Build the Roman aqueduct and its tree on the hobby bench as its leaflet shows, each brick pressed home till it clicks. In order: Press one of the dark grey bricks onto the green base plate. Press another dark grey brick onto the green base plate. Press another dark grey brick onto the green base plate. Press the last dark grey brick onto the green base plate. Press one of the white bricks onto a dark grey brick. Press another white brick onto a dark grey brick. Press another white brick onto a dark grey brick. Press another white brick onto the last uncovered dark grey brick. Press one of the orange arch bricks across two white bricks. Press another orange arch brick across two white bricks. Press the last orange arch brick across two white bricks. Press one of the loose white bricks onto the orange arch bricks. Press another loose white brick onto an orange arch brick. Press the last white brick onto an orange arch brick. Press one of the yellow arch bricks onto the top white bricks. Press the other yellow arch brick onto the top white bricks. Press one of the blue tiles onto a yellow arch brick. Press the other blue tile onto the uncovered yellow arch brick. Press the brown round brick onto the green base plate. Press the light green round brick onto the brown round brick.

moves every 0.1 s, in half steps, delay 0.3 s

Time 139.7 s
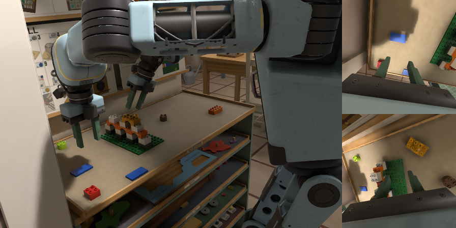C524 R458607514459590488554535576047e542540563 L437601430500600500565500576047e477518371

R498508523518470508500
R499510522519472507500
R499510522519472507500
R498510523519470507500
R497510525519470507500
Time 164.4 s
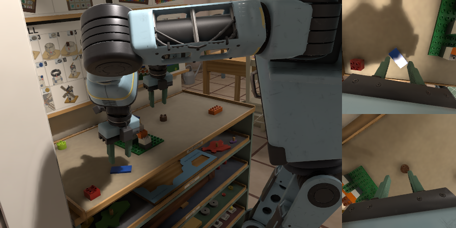C524 R484610526493599515586499551047e545540566 L457618435488599508571503570047e477522367

R504504502 L503496499501464503500
L503498499503464503500
L502498501502464505500
L502496501502464505500e500496509
L502496501503464503500
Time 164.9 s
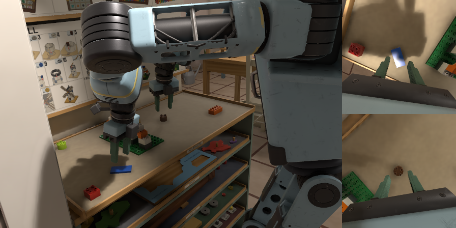C524 R488615528492598516589500545047e550542568 L458617435482598504542504590047e477521369

L503496499505464504500
L504498500504464506500
L508496502504470506500
L512496503503478503500
L508498502502488501500
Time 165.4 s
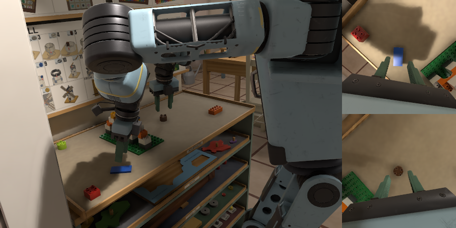C524 R488615528492598516589500545047e550542568 L458616435477597500509502600047e477522370

hold
hold
L493518497500500500500
L485534493500498500500e499516506
L485544495e499522511
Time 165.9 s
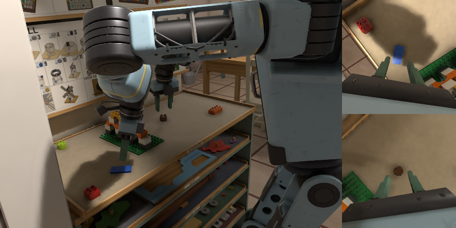C524 R488615528492598516589500545047e550542568 L460615435474597498495500600047e477522371

L486546498e500528509
L489540499502500501500e501526507
L492526498
hold
hold
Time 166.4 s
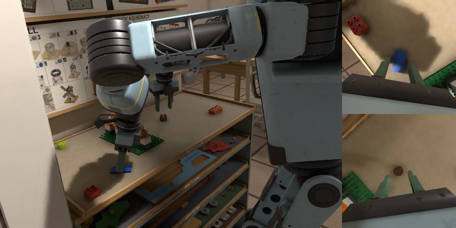C524 R488615528492598516589500545047e550542568 L457626434475597498494501600047e477528372

L500502500500500500460
L500502500500500500460
L500502500500500500460
L499502502500500500468
L498498504
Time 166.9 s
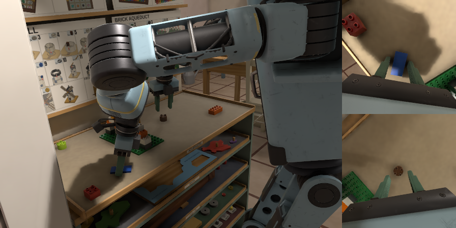C524 R488615528492598516589500545047e550542568 L456628434474597498493500600040e477530373

L501476507
L503448512500504500500
L500430533500514500500
L496430556501524498500e498458528
L493438572499532497500e500464544
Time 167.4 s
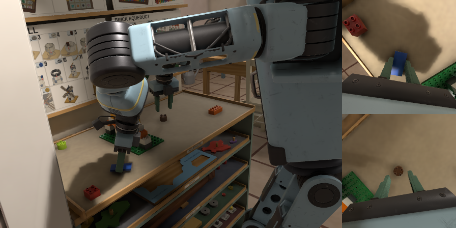C524 R488615528492598516589500545047e549543568 L456624435474597498494500600031e477529373

L489448581499536497500e501476551
L488456585500538500500e502486554
L486458584500536500500e504490554
L485456586500536500500e507492556
L485460586502536501500e509498557
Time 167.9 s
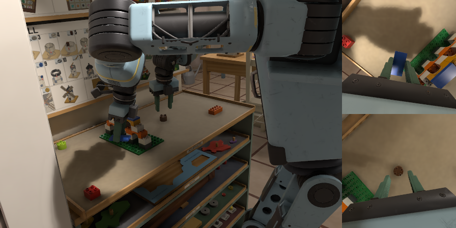C524 R488615528492598516589500545047e550542568 L454607453476597505521500598031e476519381

L487462586501536503500e513500559
L487468586501536503500e516506565
L486480588503532503500e521516569
L486498579503524503500e526526569
L492520551502514501500e520528551
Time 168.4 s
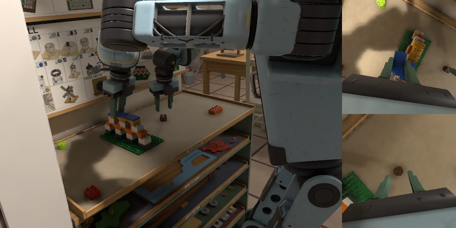C524 R488615528492598516589500545047e549543568 L450596476479597513553501585031e478518397

L495530520e511524525
L498522504e501516507
hold
hold
hold
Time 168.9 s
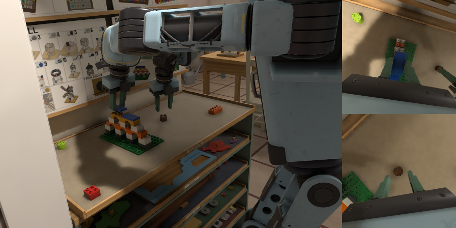C524 R488615528492598516589500545047e550542568 L447599491481597517566500576031e484524412

L502508496492500503500
L501512494486498502500
L502512496488498501500
L501510498
L504508495
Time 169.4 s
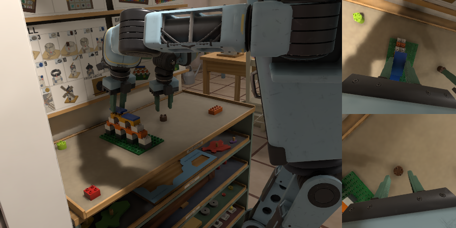C524 R488615528492598516589500545047e550542568 L448600490479597513565504575031e484524413

L508504493
L502504490
L497502492
L494504493507500499500
L494508495512500497500
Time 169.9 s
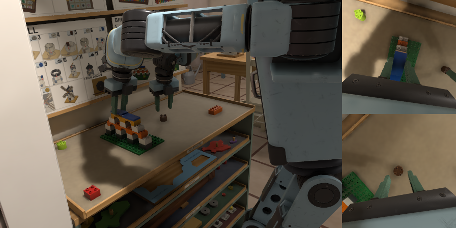C524 R488615528492598516589500545047e550542568 L449601489479597510565507576031e485525414

L495520496
L495534496
L495536496
hold
hold
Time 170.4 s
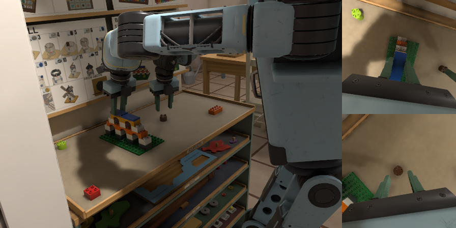C524 R489614528492598516589500545047e550542568 L448602488480597516565501576031e483526410

hold
R490526507500494500500 L499516497500500500500
R486550511500490500500 L500504500
R489550510 L500502500
R494534508
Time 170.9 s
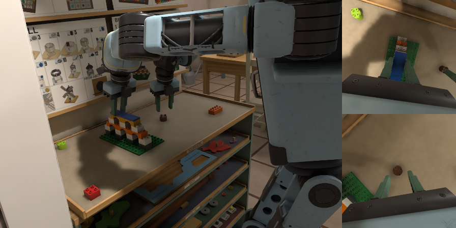C524 R489615528492598516589500546047e549543568 L448602488480597517565500576031e483526410

R498520504
R500508500
hold
R500500500500500500460 L500502500500500500516
R500500500500500500460
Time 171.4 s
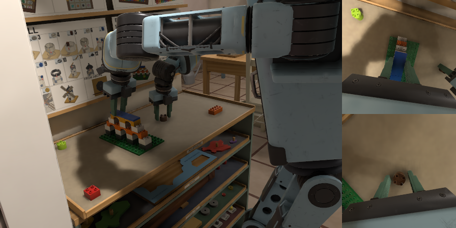C524 R487626530491598516587500549047e549547566 L448602488480597516565501576031e483526410

R500500500500500500462
hold
R500496500 L500496500
R498474495 L501476498e497478497
R492452490500504500500 L502456490498500499500
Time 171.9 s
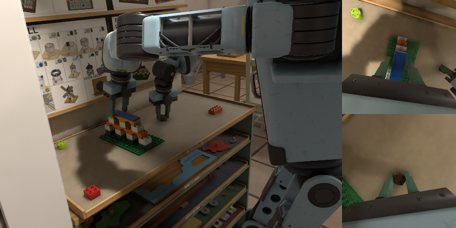C524 R487626530491598516587500549031e549547566 L448602488480597516565501576047e483526410

R475452478498518499500 L509460456494500493500
R459466466498530499500 L516482422489500486500
R447478462498536499500 L518506403486500483500
R443490461500536500500 L519522401485500480500e485496438
R444498463500538500500 L521528406485500480500
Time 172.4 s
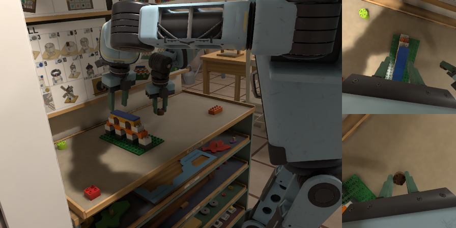C524 R483617526492598516591500541031e547544565 L450595482483598513565501576047e481520405

R444500463500538500500 L520526419486500483500
R444504463500536500500 L515524439490500489500
R442506463501536503500 L509516460
R441510462501536503500 L503506479
R444516463502530501500 L501502494
